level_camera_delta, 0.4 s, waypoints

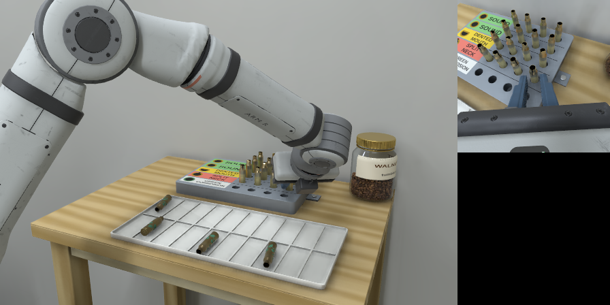R 126 306 803, -9 60 79, 99 1 11, 19. Camera 355, 0 29 96, 100 0 0

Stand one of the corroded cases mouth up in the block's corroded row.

R469475464467508504500
